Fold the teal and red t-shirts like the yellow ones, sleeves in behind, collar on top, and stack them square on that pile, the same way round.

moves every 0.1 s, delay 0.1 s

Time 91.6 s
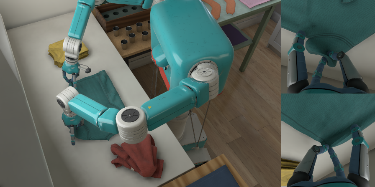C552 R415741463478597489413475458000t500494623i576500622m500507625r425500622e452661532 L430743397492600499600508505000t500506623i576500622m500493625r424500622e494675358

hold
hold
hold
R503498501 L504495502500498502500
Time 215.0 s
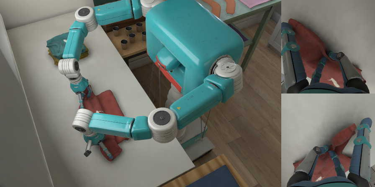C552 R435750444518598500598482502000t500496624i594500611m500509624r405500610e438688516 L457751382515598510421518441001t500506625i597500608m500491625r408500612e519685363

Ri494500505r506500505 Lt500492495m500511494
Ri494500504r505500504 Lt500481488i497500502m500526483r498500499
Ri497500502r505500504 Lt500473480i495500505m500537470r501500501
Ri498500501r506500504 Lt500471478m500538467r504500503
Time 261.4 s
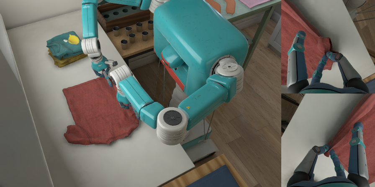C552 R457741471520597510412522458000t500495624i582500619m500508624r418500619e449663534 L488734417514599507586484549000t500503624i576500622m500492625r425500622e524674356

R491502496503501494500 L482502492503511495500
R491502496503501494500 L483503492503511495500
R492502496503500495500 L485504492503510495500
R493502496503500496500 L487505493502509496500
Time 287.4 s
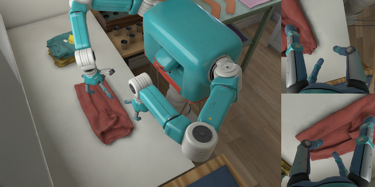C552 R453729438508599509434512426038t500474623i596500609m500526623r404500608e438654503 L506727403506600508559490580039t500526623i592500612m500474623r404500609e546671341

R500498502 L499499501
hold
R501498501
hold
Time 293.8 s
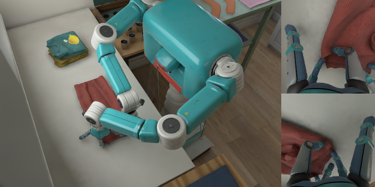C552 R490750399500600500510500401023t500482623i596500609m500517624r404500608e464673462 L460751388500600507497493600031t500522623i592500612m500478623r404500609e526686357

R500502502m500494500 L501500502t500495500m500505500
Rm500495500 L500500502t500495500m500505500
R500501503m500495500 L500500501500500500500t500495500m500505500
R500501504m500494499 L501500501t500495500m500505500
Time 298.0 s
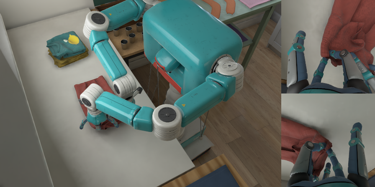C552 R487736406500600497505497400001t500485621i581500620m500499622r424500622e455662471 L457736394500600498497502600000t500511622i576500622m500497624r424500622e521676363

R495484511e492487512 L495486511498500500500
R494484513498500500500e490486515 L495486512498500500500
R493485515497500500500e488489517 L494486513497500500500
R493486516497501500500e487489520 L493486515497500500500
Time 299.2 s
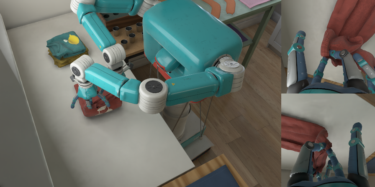C552 R477721426501599486504486401001t500485621i581500620m500499622r424500622e442650497 L447723413501599486497514599000t500510622i576500622m500497625r424500622e510668386

R494496514498500500500 L494496513497500500500
R495497513498500500500 L494497512
R495498511498500500500 L495498510499500501500
R497498507 L497498507499500501500
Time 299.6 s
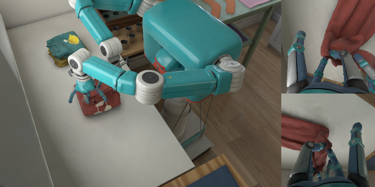C552 R474720432501598483504483402001t500485621i581500620m500499622r424500622e439649505 L445722419501599483497517599000t500510622i576500622m500497625r424500622e508668393

L499498503499500500500m500535468
hold
hold
hold
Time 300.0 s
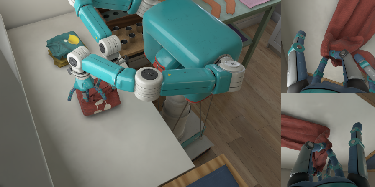C552 R473720433501598482504482402001t500485621i581500620m500499622r424500622e439649505 L444722420501598482497518598000t500510622i576500622m500497625r424500622e508668395

hold
hold
hold
hold
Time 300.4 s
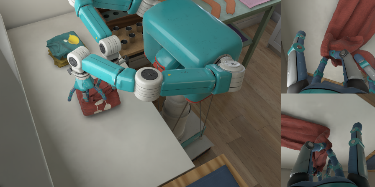C552 R473720433501598482504482402001t500485621i581500620m500499622r424500622e439649505 L444722420500598482497518598000t500510622i576500622m500497625r424500622e508668395

hold
R501499500 L501498499 B500500499
L502498499500499500500 B500500497
R501499499 L502499499 B500500494
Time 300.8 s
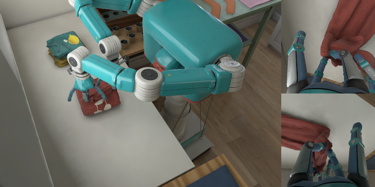C552 R473720433501598482504482402001t500485621i581500620m500499622r424500622e439649505 L444722419501598482497518598000t500510622i576500622m500497625r424500622e508668394

L501499499 B500500491
R502498499500499500500 L502498499 B500500489
R502498498 L503498497500499500500 B499499488
R502498496500498500500 L503499495500498500500 B499499487
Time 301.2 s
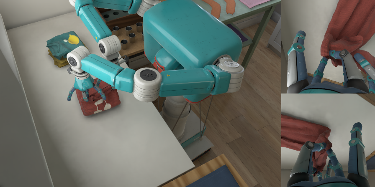C552 R473720434501598482502482402001t500485621i581500620m500499622r424500622e440650507 L444722421500598482498518598000t500510622i576500622m500497625r424500622e506668394

R503498495 L504499493500498500500 B500498486
R503499495499498500500 L504498492500498500500 B500498485
R503499494499497500500 L504498491500497500500 B499497484
R504498493500497500500 L505498491500497500500 B499496483
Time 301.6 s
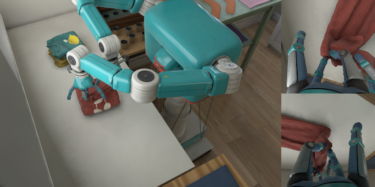C552 R472720435501598482501482402001t500485621i581500620m500499622r424500622e443650510 L443722422500598482499518598000t500510622i576500622m500497625r424500622e504668392

R504498492500497501500 L506499489500497500500 B499496482
R504499491500497501500 L506499488500497500500 B499495480
R504499492500497500500 L506498488500497500500 B499494479
R505498492500496500500 L506498488500497500500 B500493478
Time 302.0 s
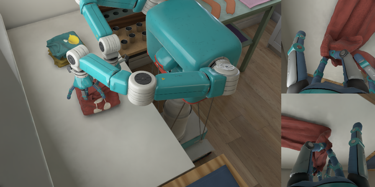C552 R472720435500598482500482402001t500485621i581500620m500499622r424500622e446651512 L443722423500598482500518598000t500510622i576500622m500497625r424500622e501667389

R505499490500496500500 L507499486500496500500 B499492478
R504499489500496500500 L507499485500495500500 B499491478
R506498489500496500500 L508498484500495500500 B499490475
R505498490499496500500 L507498486499496500500 B499489476
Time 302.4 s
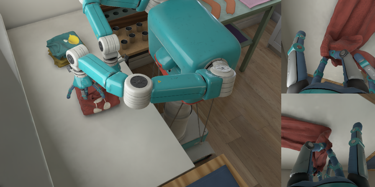C552 R472720436500598482499482402001t500485621i581500620m500499622r424500622e450652514 L442722424500598483500517598000t500510622i576500622m500497625r424500622e497667385

R506499489500495500500e503499490 L508499484500496500500 B499488475
R506498489500495500500 L508498485500496500500 B500487474
R506498488500496500500 L508498485500496500500 B500486475
R505499488500496500500 L508499484500495500500 B499485476
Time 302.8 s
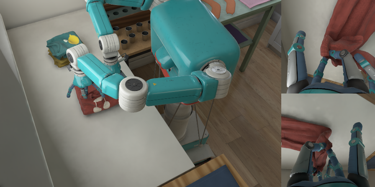C552 R472719437500598482499482402001t500485621i581500620m500499622r424500622e455652516 L442722424500598482501518598000t500510622i576500622m500497625r424500622e493667382

R507499488500495500500 L509499482500495500500 B500484474
R507498489500495501500 L509498484500496500500 B501483472
R504499490500496500500 L506499486500496500500 B501482477
R506499487500496500500 L508499483500495500500 B501481477
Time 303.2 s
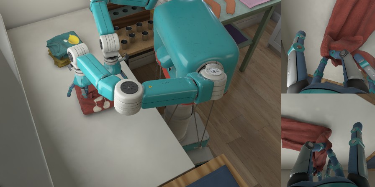C552 R472720437500598482499482402001t500485621i581500620m500499622r424500622e460653517 L442722425500598482501518598000t500510622i576500622m500497625r424500622e490666378

R507498488500496500500 L510498484500495500500 B501480475
R506498490500496500500 L508498486500496500500 B502479476
R505499491499496500500 L507499486500496500500 B503478475
R505499491499496500500 L506499487500496500500 B503477478
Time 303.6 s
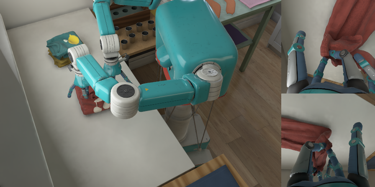C552 R472720437500598482499482402001t500485621i581500620m500499622r424500622e465655519 L443722425500598482501518598000t500510622i576500622m500497625r424500622e486666376

R505498489500496500500 L507499485500496500500 B503477481
R507498489500496500500 L509498485500496500500 B503476480
R506498491500496501500 L508498487500496500500 B504475482
R505499492500496501500 L506499488499497500500 B504474484
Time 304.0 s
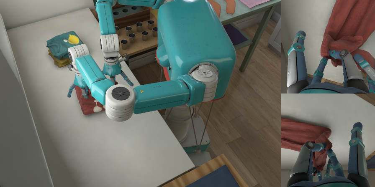C552 R473720437500598482499482402001t500485621i581500620m500499622r424500622e468656519 L443722424500598482501518598000t500510622i576500622m500497625r424500622e482666373

R504499491500497500500 L506499488499497500500 B504473490
R505499490500497500500 L507498486500496500500 B503473491
R505498493500497500500 L506498489 B503472491
R504498495500498500500 L505498494500498500500 B503472489
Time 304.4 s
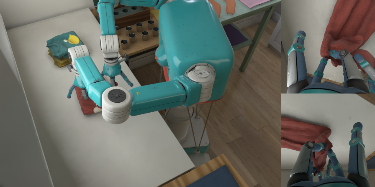C552 R473720435500598482501482402001t500485621i582500620m500499622r424500622e470656518 L444722422501598482499518598000t500510622i576500622m500497625r424500622e481666370

R502499497500498500500 L503499497500498500500 B503472492
R503498497 L504499495 B503471494
R503498497500499500500 L504498495500499501500 B503471495
R502499497500499500500 L502498496
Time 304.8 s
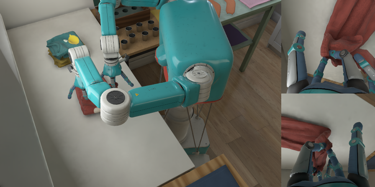C552 R473719435500598482501482402001t500485621i582500620m500499622r424500622e472657517 L444722422500598482499518598000t500510622i576500622m500497625r424500622e481666369

R502499498 L502499497500499500500
R502498498500499500500 L503499497
L502498498500499500500
R501499499 L501499499
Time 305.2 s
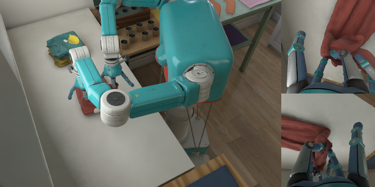C552 R473719435501598482502482402001t500485621i582500620m500499622r424500622e472657517 L444722421500598482498518598000t500510622i576500622m500497625r424500622e481665368

hold
hold
B500500500
hold
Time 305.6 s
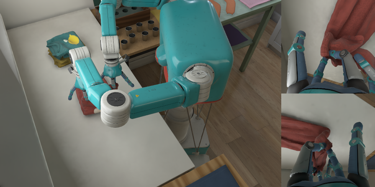C552 R473720434501598482502482402001t500485621i582500620m500499622r424500622e473657517 L444722421500598482497518598000t500510622i576500622m500497625r424500622e481666368

hold
R501499498500499500500 L501499497500499500500
hold
hold
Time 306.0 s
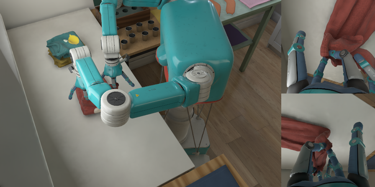C552 R473720434501598482503482402001t500485621i582500619m500499622r424500622e472657516 L445723421501598482497518598000t500510622i576500622m500497625r424500622e481666367

L501497502
R500499502500501500500
R499499502 L499499502500501500500
hold
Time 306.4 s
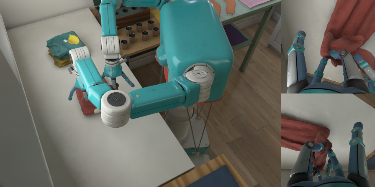C552 R473720434501598482502482402001t500485621i582500619m500499622r424500622e472657517 L444722421501598482497518598000t500510622i576500622m500497625r424500622e481666368

hold
hold
hold
hold
